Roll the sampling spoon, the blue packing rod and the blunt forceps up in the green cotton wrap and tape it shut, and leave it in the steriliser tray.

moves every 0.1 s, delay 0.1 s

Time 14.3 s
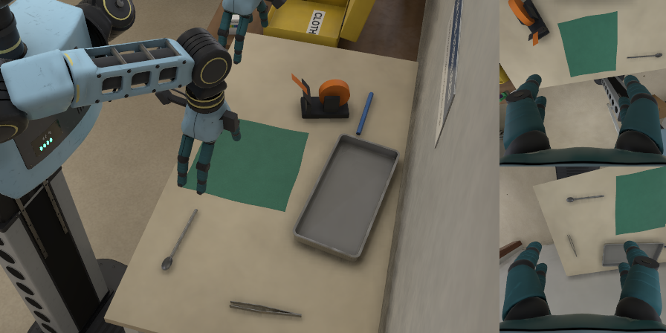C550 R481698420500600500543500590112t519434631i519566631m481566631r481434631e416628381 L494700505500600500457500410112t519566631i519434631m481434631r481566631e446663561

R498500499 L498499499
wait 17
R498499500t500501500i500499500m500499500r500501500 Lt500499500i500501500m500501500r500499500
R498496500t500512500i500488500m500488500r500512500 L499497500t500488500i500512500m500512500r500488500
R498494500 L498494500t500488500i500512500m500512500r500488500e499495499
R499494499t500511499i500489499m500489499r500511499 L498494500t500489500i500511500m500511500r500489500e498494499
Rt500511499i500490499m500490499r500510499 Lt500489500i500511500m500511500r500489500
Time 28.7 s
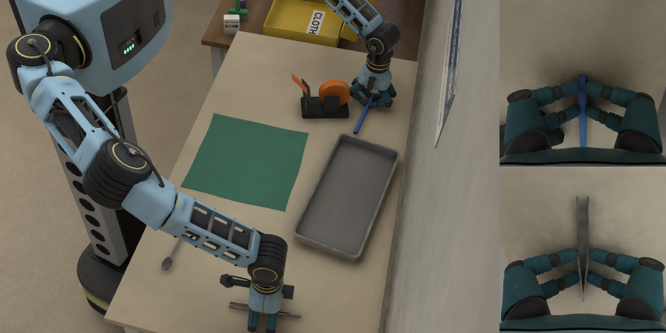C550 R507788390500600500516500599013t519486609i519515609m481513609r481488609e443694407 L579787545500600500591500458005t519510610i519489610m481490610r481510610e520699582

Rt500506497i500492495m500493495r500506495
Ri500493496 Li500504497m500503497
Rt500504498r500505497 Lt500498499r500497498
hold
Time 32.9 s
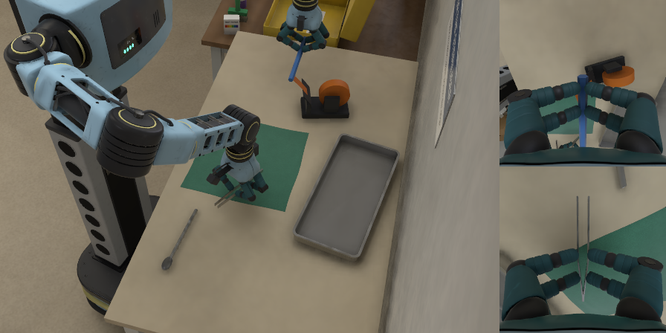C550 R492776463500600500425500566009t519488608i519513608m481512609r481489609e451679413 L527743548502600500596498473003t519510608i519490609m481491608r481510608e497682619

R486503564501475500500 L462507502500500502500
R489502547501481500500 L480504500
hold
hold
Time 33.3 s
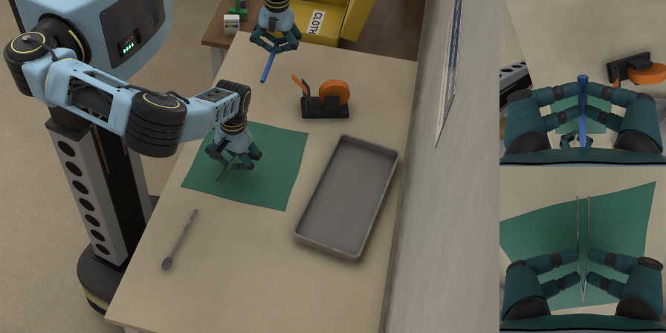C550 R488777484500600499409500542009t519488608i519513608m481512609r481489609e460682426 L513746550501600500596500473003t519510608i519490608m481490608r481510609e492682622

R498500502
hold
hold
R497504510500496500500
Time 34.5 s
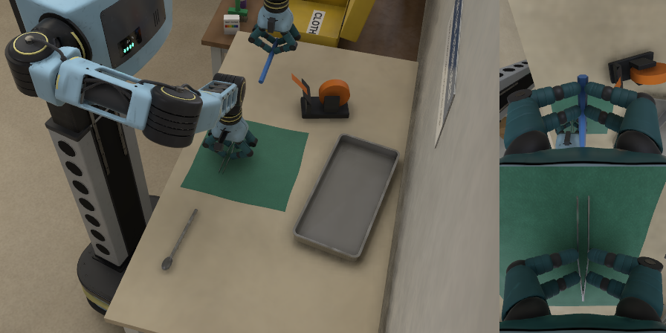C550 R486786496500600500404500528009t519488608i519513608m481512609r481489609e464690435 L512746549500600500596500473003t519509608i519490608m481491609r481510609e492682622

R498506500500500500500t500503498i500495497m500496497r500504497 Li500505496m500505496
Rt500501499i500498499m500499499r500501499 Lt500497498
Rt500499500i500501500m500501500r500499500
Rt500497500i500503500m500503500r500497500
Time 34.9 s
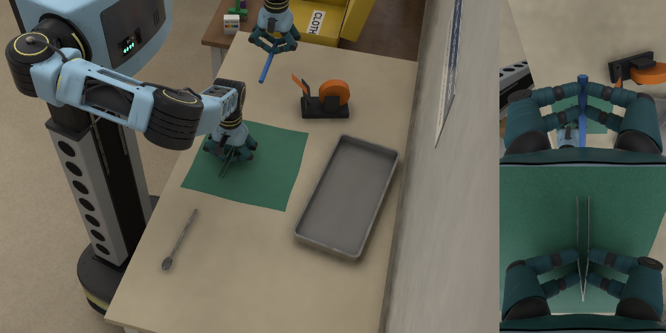C550 R485788496500600500404500528010t519488608i519514609m481512609r481489609e464691436 L512746549500600500596500473002t519509608i519491608m481491608r481510609e492682622

Rt500497500i500503500m500503500r500497500
hold
Ri500500499m500502500r500497500
Ri500499500
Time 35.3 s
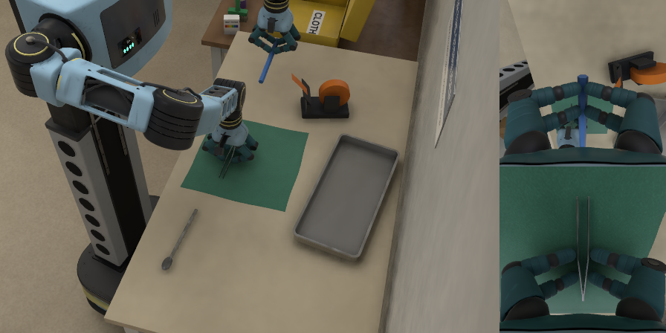C550 R485788496500600500404500528017t519484608i519517609m481516609r481485609e464691436 L512746549500600500596500473002t519509608i519491608m481491608r481510609e492682622

Ri500500501
Ri500500501
hold
Rt500499501
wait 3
R499500499
hold
hold
R499489499 Li500505497r500494495
R498478497i500501500m500501500e500484495 L498501497
R493473486 L491512483
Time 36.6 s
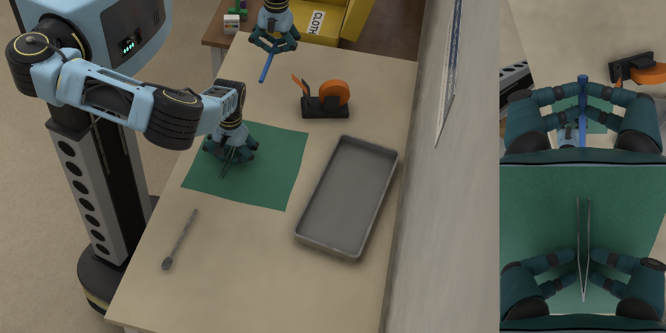C550 R486787496500600500404500528017t519483609i519516609m481516609r481483609e464689435 L512746549500600500596500473002t519509608i519491608m481491608r481510608e492682622

R487476472 L481524467
R481482455500501500500 L470534455501500500500e548514459
R477487444500502500500 L461537450e551515450
R474489438 L456538451e547520445
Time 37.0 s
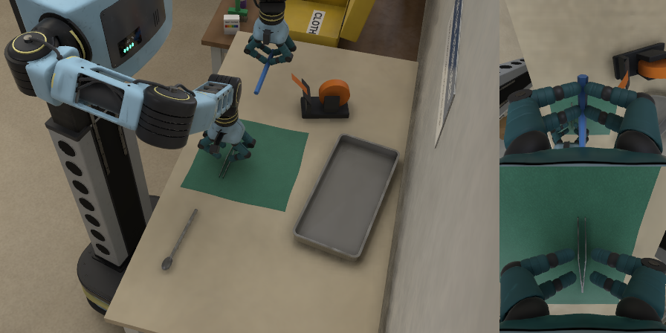C550 R482780487501600500404501528018t519483609i519517609m481517609r481483609e459682424 L507753540500600501596501473002t519509608i519491608m481491608r481509608e505686612

R472490436500502501500 L455538452e542524439
R471490436500502501500e453486451 L455539453
R471491436500502501500e442499449 L457539452
R471492436499502501500e430512448 L460539453498500500500
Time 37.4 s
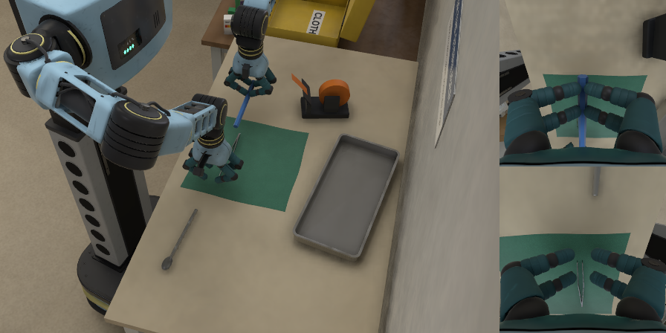C550 R476777469501600501405501530018t519483609i519517609m481517609r481483609e450677412 L496764527500600502596501473002t519509608i519491608m481491608r481509608e515691597

R471492435499502501500 L464539456
R471492434499503500500e417516461 L473540468
R471491434e415514471 L482540480e500520475
R471492435499503501500e415513480 L491535491e495518484
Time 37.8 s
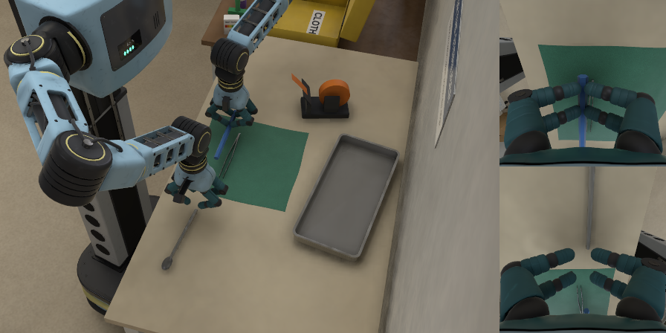C550 R468774449501600501405500532018t519483609i519517609m481517609r481483609e427679397 L485777513500600501596501473002t519509608i519491608m481491608r481509608e520702577

R472492438 L495527497
R479495455 L498517500
R488497474 Lt500498499i500503499m500504497r500496497
Lt500499500i500501500m500502499r500499499
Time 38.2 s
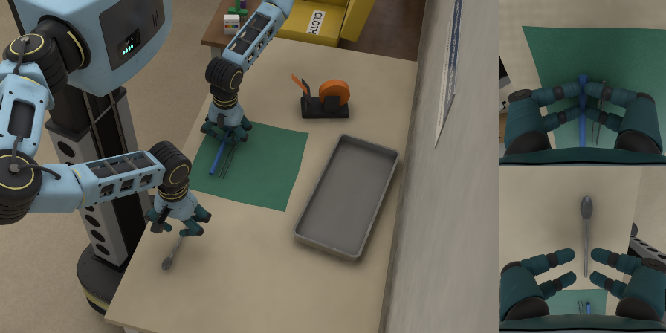C550 R460771430501600501406500534018t519483609i519517609m481517609r481483609e402683391 L483786510500600501596500473002t519509608i519491608m481491608r481509608e519707573

Lt500501500i500499500m500499500r500501500
Lt500503500i500497500m500496500r500503500
Lt500505499i500495499m500494500r500505500
Lt500506500i500494500m500494500r500506500
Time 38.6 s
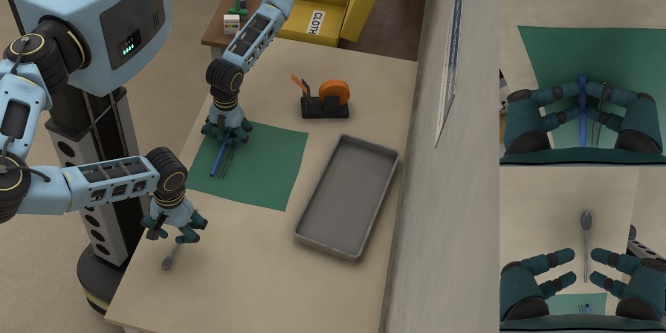C550 R459771427500600500406500534018t519483609i519517609m481517609r481483609e400683391 L483787510500600500596500473005t519510609i519489609m481489608r481511608e519708573

Li500496500
R499499501 Lr500502501
hold
L499498501
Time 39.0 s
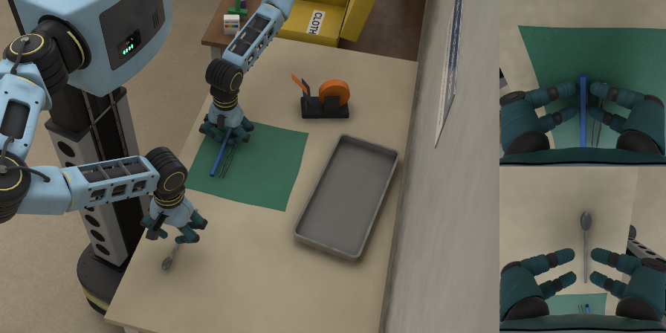C550 R459771427500600500406500535018t519483609i519517609m481517609r481483609e400683391 L483787510500600500596500473016t519516609i519484609m481484609r481516609e519708573

L497497502
Lr500501500
Lm500500501
L499499501
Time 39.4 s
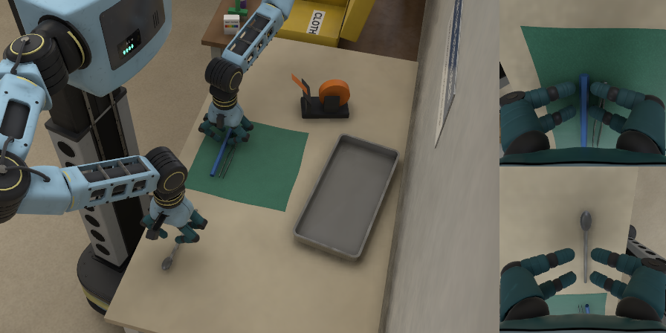C550 R459771427500600500406500534018t519483609i519517609m481517609r481483609e400683391 L482786510500600500596500473016t519516609i519484609m481484609r481516609e519708573

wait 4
L501500502
R500499502
hold
hold
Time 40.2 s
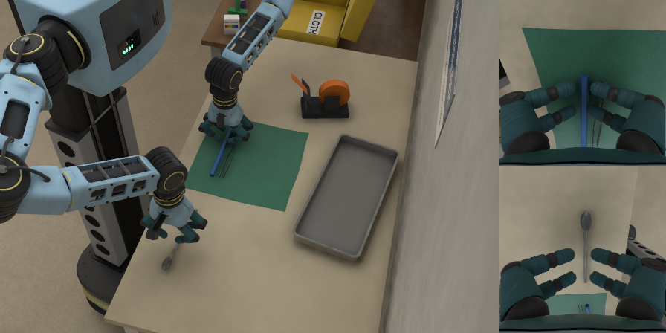C550 R459771427500600500406500535018t519483609i519517609m481517609r481483609e400683391 L482786511500600500596500473016t519516609i519484609m481483609r481517609e519707573

R500500501
hold
L499500501
R499502501
R498512502
R497524504e508513501
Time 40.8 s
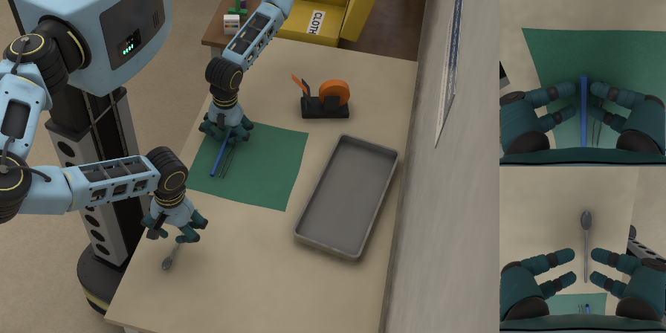C550 R459771427500600500406500534018t519483609i519517609m481517609r481483609e400683391 L482786511500600500596500473016t519516609i519484609m481483609r481517609e519707573

R497534505e511517501
R497537506
R498532504
R498525503
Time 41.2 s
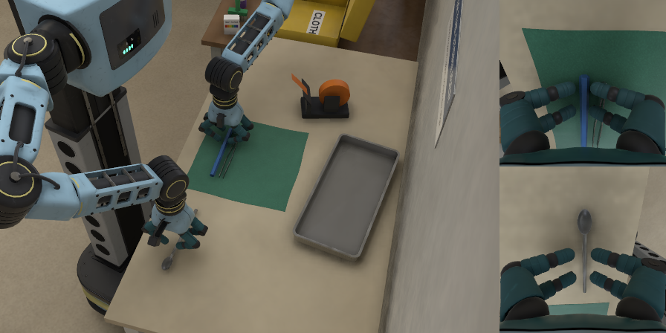C550 R458780428499600500406499534018t519483609i519517609m481517609r481483609e403687392 L482786511500600500596500473016t519516609i519484609m481483609r481517609e519707573

R499519502
R499516501
R499511501
hold
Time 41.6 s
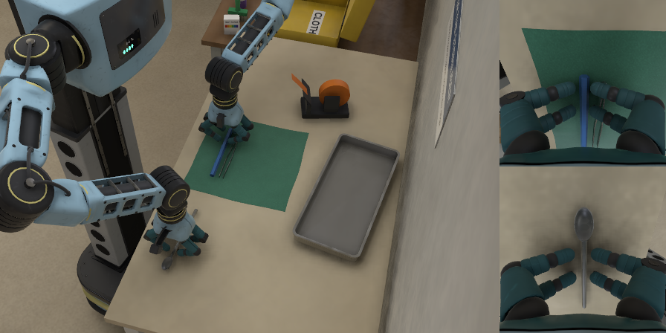C550 R458788429500600500406499534018t519483609i519517609m481517609r481483609e407690392 L482786511500600500596500473016t519516609i519484609m481483609r481517609e519707573

hold
Rr500499500
hold
Rr500499501
R499502501t500499501
R499500501i500500501
R499498501t500504501i500495501m500496501r500504501
hold
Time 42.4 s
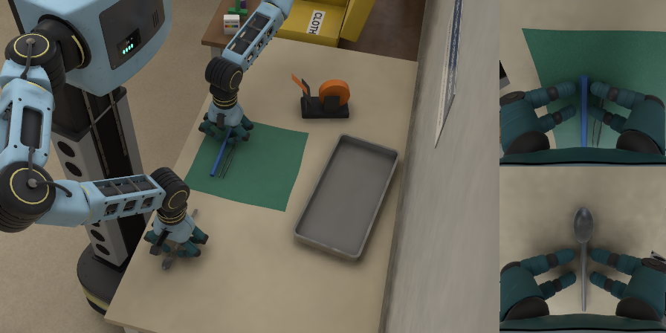C550 R458788429500600500406500534016t519484609i519516609m481516609r481484609e406691392 L482786511500600500596500473016t519516609i519484609m481483609r481517609e519707573

Rt500505500i500495500m500495500r500505500
Rt500505500i500495500m500495500r500505500
Rt500505500i500495500m500495500r500505500
Rt500505500i500495500m500495500r500505500
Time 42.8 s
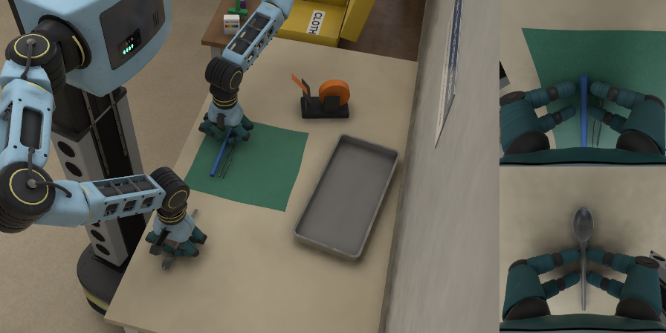C550 R458788429500600500406500534005t519490609i519511609m481511609r481489609e406690392 L482786511500600500596500473016t519516609i519484609m481483609r481517609e519707573

Rt500501500i500499500m500495500r500505500
R500499500t500503498i500496497m500496497r500504497
Rt500503497i500495496m500496496
hold
Ri500497498
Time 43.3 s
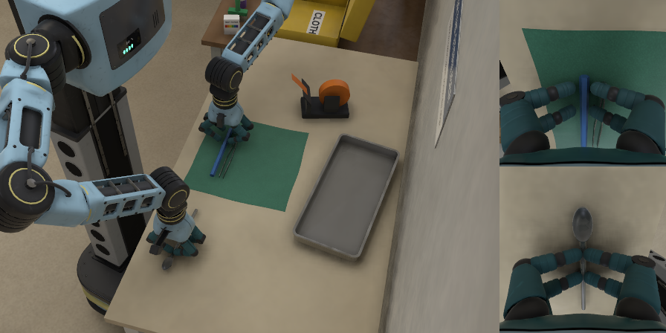C550 R458788429500600500406500534000t519493608i519508608m481508608r481493608e406690392 L482786511500600500596500473016t519516609i519484609m481483609r481517609e519707573

hold
R499500501i500496498m500497498r500503498
Rt500502498i500495497m500496497r500504497
Rt500503498m500495497
Ri500494496r500505497 L499498501
R499501501t500504498m500494496r500506496 L500489501
R499502501t500504497i500493495 L501478501
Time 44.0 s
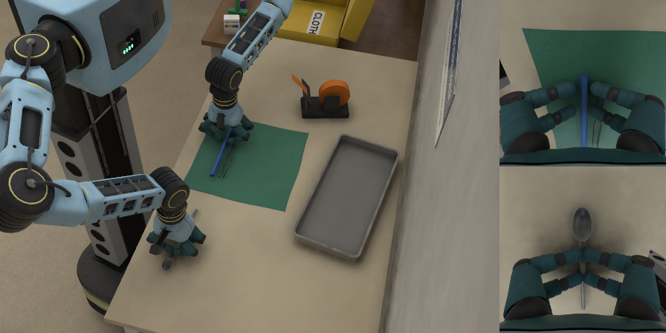C550 R458788429500600500406500535000t519493608i519507608m481508608r481493608e406690392 L482786511500600500596500473016t519516609i519484609m481483609r481517609e519707574

Rt500505497m500493495r500507495 L505470503
Rt500505496i500492494 L510467506
R500501500 L517469512
R500500500t500506496i500491493m500492494r500508494 L524472518
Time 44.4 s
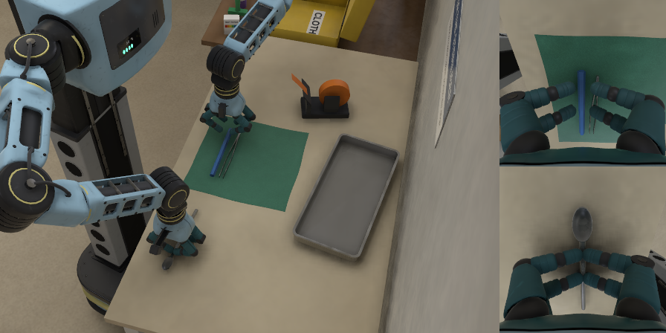C550 R458788429500600500406500534000t519493608i519507608m481507608r481493608e406690392 L484777512500600500596500473016t519516609i519484609m481483609r481517609e520704576

L528477523
Rt500506495i500490492m500491493r500509493 L531482527
R499499501 L533486530
Rt500507495i500489491m500489492r500510492 L532488531
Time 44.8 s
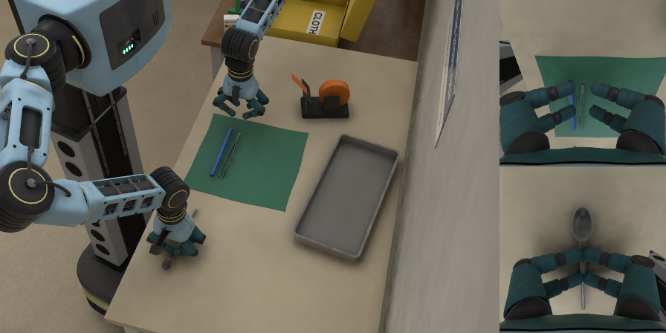C550 R458788429500600500406500534000t519493608i519507608m481507608r481493608e406690392 L493770519500600500596500473016t519516609i519484609m481484609r481517609e519697587

R499498501 L524492524
R499496500t500508494i500488490m500488491r500512491
R500493500
R500489500t500509493i500487489m500487489r500513489
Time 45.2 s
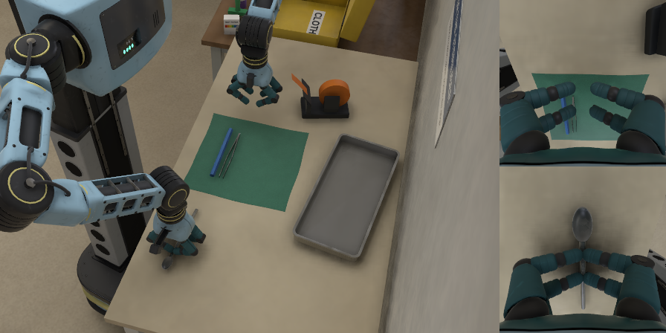C550 R458787429500600500406500535000t519493608i519507608m481507608r481493608e406690392 L500768526500600500596500473016t519516609i519484609m481484609r481517609e514693598

R499482500
R499474501i500486488m500486488r500514488
R499466501t500509492i500485487m500486487r500514487
R499462501
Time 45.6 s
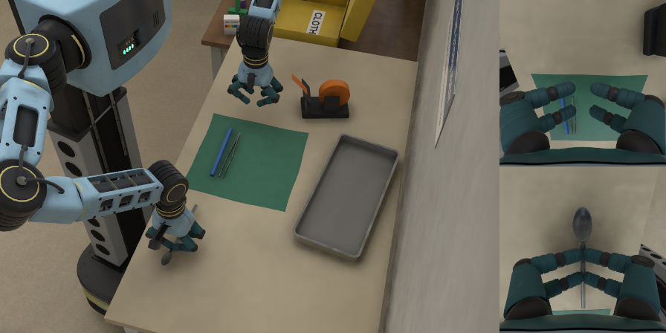C550 R458781429500600500406500534000t519493608i519507608m481507608r481493608e404689392 L500768526500600500596500473016t519516609i519484609m481484609r481517609e514692598

R499470501t500510491i500484486m500485486r500515486
hold
Rt500511491i500483485m500484485r500516485
hold
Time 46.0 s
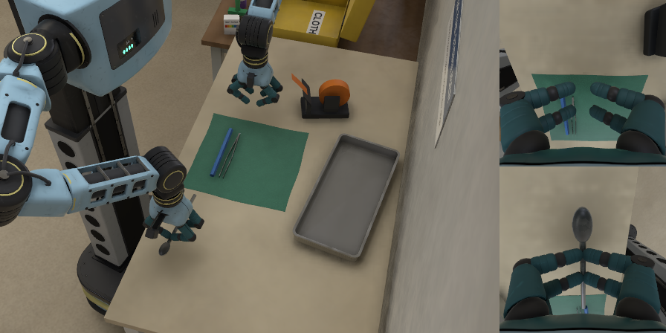C550 R458773429500600500406500534000t519493608i519507609m481507608r481493608e400685391 L500768526500600500596500473016t519516609i519484609m481484609r481517609e514693598

Rt500511490i500483483m500483484r500517484
hold
R500499504t500512489i500482482m500482482r500518482
R507500521e523498500
R515501541500499500500
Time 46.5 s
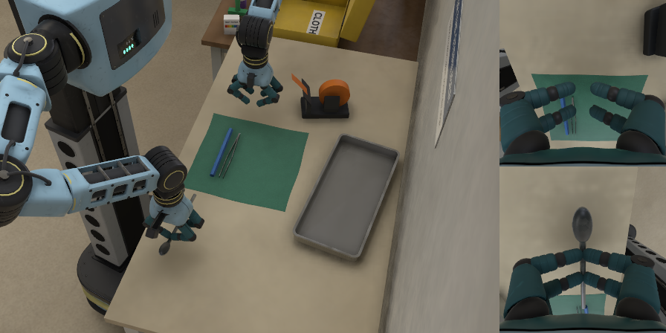C550 R458773430500600500406500535000t519493608i519507609m481507608r481493608e401685391 L500768526500600500596500473016t519516609i519484609m481484609r481517609e514692598

R522502558500498500500
R525502566500497500500i500481481
R525502569
R525502570501497499500e569514527
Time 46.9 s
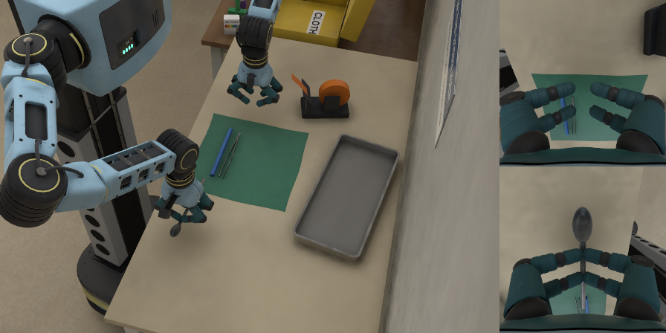C550 R464773444499600500406500533000t519493608i519507609m481507608r481493608e416687393 L500768526500600500596500473016t519516609i519484609m481484609r481517609e514692598

R524503570e567513533
R524503570501498499500
R524503569501498499500
R525502569501497499500
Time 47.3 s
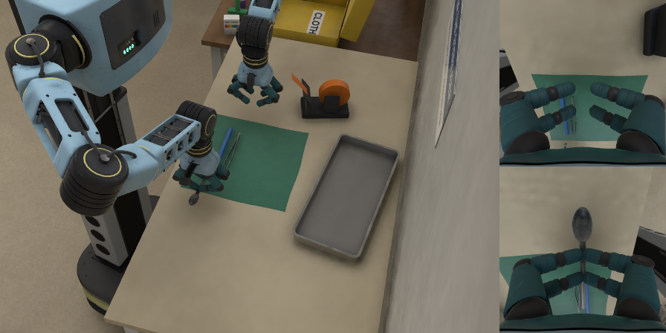C550 R471774465500600500405500531000t519493608i519507609m481507608r481493608e437691403 L500768526500600500596500473016t519516609i519484609m481484609r481517609e514693598

R523504565
R521508558501498499500
R515517543
R509525526
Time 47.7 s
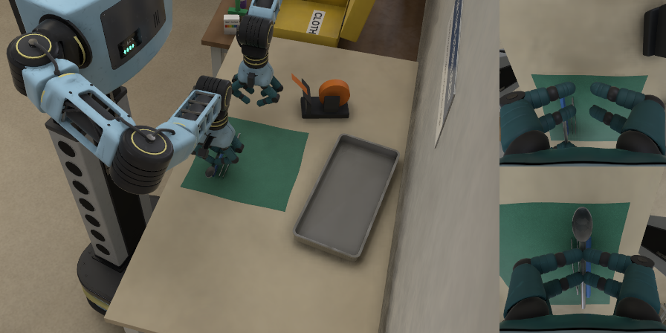C550 R479776486500600500404500528000t519493608i519507609m481507608r481493608e453697418 L501768526500600500596500473016t519516609i519484609m481484609r481517609e514693598

R504527512
R501523503
R499515500
Rt500510492i500485486m500485486r500515486
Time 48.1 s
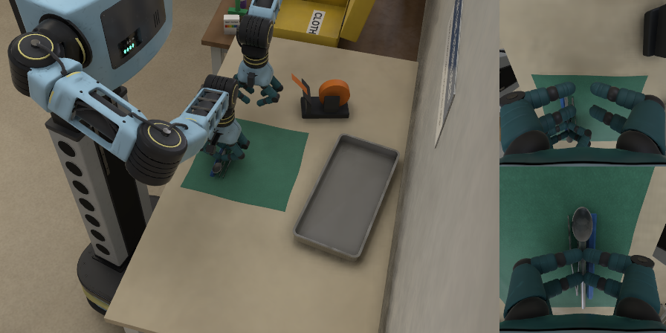C550 R481783493500600500404500528000t519493608i519507609m481507608r481493608e456702425 L501768526500600500596500473016t519516609i519484609m481484609r481517609e514693598

Rt500503498i500494496m500494496r500506496
Rt500499500i500501500m500501500r500499500
Rt500497500i500503500m500504500r500497500
Rt500496500i500504500r500496500
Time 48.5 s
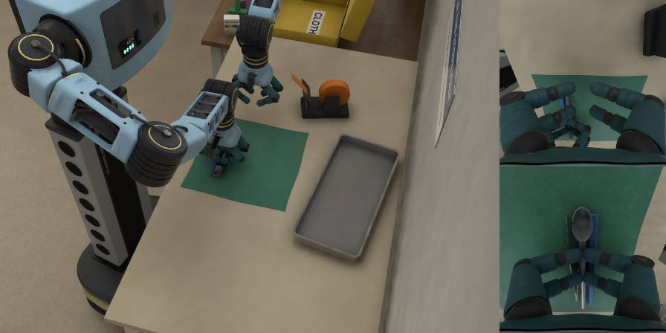C550 R481785493500600501404500528000t519492608i519508608m481508608r481493608e456703426 L501768526500600500596500473016t519516609i519484609m481484609r481517609e514693598

R499500499t500496500i500504500m500504500r500496500
hold
Rt500499501m500501501r500498501
R499498500
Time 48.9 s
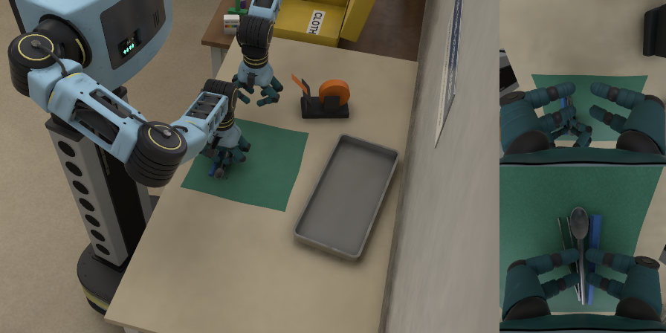C550 R481786493500600501404500528007t519488608i519511609m481512608r481489608e456703426 L501768526500600500596500473016t519516609i519484609m481484609r481517609e514693598

R499492500
R499485500
R499479499
R501476496e502484495
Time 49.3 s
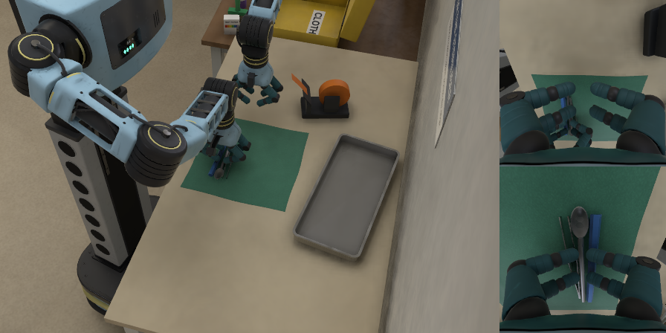C550 R481784493500600501404500528008t519488609i519512609m481512609r481488609e456702425 L501768526500600500596500473016t519516609i519484609m481484609r481517609e514693598

R507471488
R514466479
R520461472
R521461469
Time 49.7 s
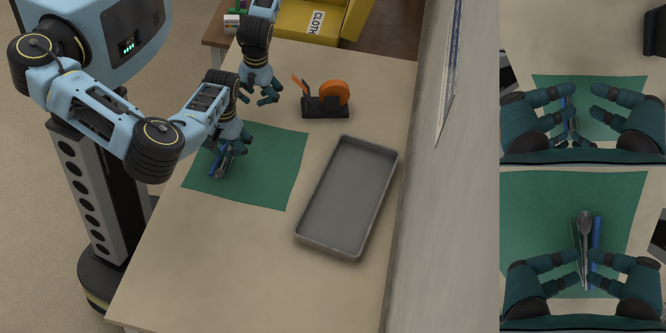C550 R484774489501600501404500528008t519488609i519512609m481512609r481488609e455695421 L501768526500600500596500473016t519516609i519484609m481484609r481517609e514693598

R516471477
hold
R503493495
hold
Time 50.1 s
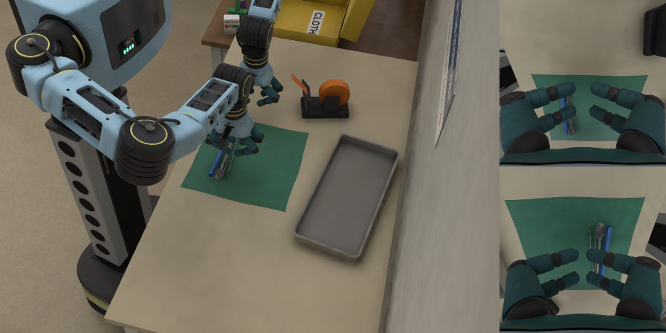C550 R489765482500600501404500528008t519488609i519512609m481512609r481488609e453691417 L500768526500600500596500473016t519516609i519484609m481484609r481517609e514693598

R499499499
hold
Lt500500501i500499501
Lt500506508i500494508m500494507r500505507
Lt500520519i500479519m500479519r500520519
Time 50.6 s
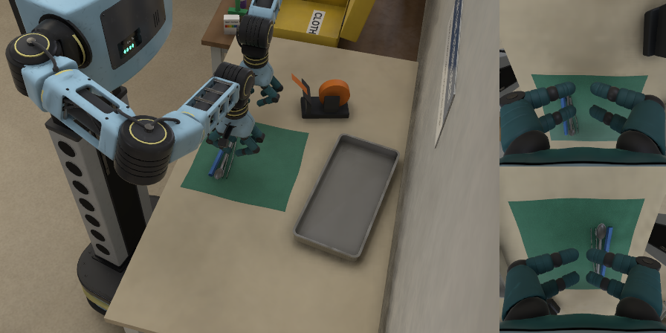C550 R489765482500600501404500528008t519488609i519512609m481512609r481488609e453690417 L501768526500600500596500473017t519517610i519483609m481483610r481517609e514693598

Lt500536521i500462522m500462522r500538522
Lt500540513i500461515m500461515r500539515
Lt500527504i500469504m500469504r500531504
Lt500514499i500483499
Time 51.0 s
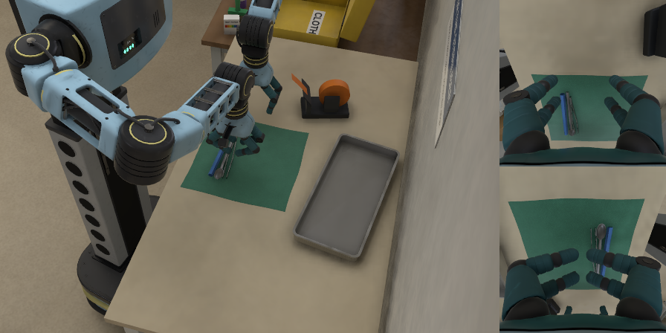C550 R489765482500600501404500528008t519488609i519512609m481512609r481488609e453690417 L501768526500600500596500473096t519557632i519446632m481446633r481554632e514693598

Lr500508499
hold
Rt500499500i500501501m500501500 Lt500501500
Rt500494507i500506508m500506507r500494507
Rt500479519i500522520m500522519r500478519
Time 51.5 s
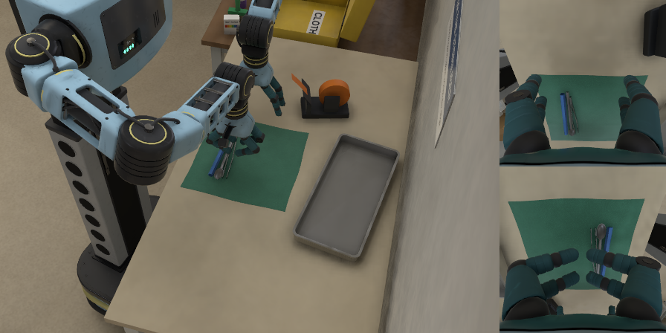C550 R489765482500600501404500528008t519488609i519512609m481512609r481488609e453690417 L501768526500600500596500473112t519566631i519434631m481434631r481566631e514693598

Rt500461521i500541522m500541522r500459522
Rt500455513i500543515m500543515r500457515
Ri500535504m500535504r500465504
Rt500484499i500519499m500519499r500481499
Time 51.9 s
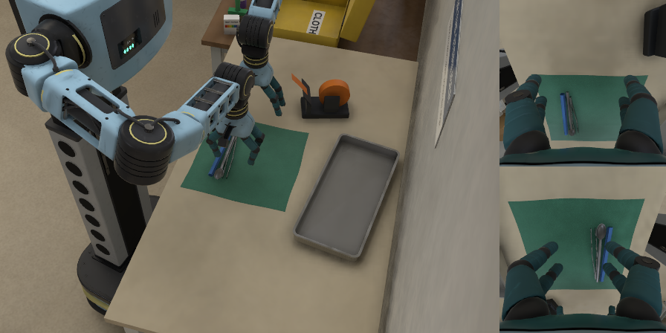C550 R489765482500600501404500528081t519450632i519547632m481547632r481453632e453690417 L501768526500600500596500473112t519566631i519434631m481434631r481566631e514693598

hold
hold
R499497500t500506500i500495500m500494500r500506500 L499483500t500494500i500507500m500506500r500494500
R499495500t500512500i500489500m500488500r500512500 L499467500t500488500i500513500m500512500r500488500e500486503
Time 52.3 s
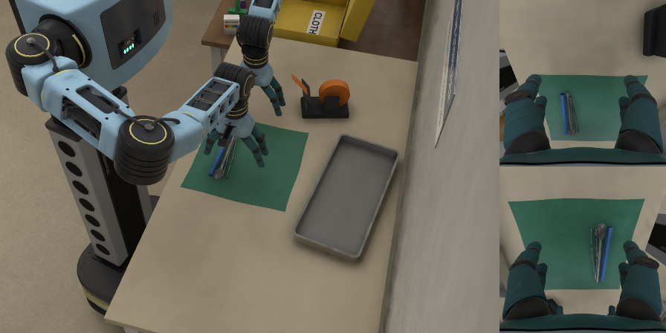C550 R489765482500600501404500528112t519434631i519565631m481566631r481434631e453690417 L501768526500600500596500473112t519566631i519434631m481434631r481566631e514693598

R499494500i500489500m500489500r500511500 L499453500t500489500i500512500m500512500r500488500e500479504
Rt500510499i500490499m500490499r500511499 L498449500t500489500i500511500m500511500r500489500e500478504
Rt500511499i500490499m500490499r500511499 L499447499t500489500i500511500m500511500r500489500e500479503
Rt500510500i500489500m500490500r500510500 L499449499t500489500i500512500m500511500r500489500e500482502
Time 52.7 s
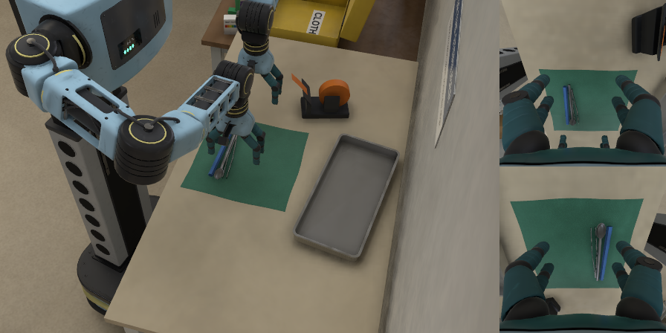C550 R490764482500600501404500528091t519447631i519554632m481554631r481447631e453690417 L501756526500600500596500473090t519553632i519447631m481447631r481554631e514687600

Rt500508501i500487501m500487501r500513501 L499462500t500490500i500511500m500511500r500489500
Rt500503500i500496500m500496500r500504500 Lt500489500i500511500m500511500r500489500
Rt500509499i500487499m500487499r500513499 L498491500t500491500i500510500m500510500r500489500
Rt500500499i500501499m500501499r500498499 Lt500497500i500505500m500504500r500495500
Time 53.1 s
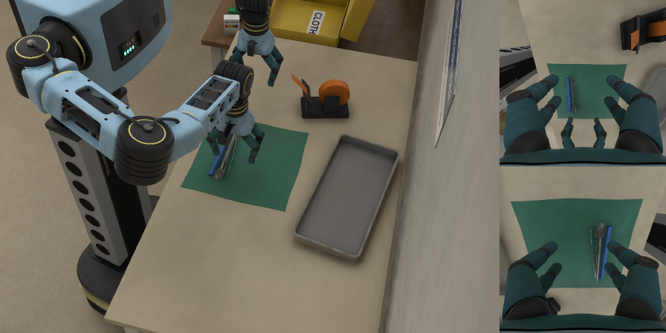C550 R490764482500600501404500528068t519457632i519542632m481542632r481459632e453690417 L501743526500600500596500473063t519539632i519460631m481460632r481541631e514683601

Rt500498500m500503500r500496500 Lt500497500i500504500m500503500r500497500
Lt500496499i500504499m500504499r500496499
Ri500503500 Lt500493498i500510498m500510498r500490498
Lt500500499i500501500m500502500r500498500
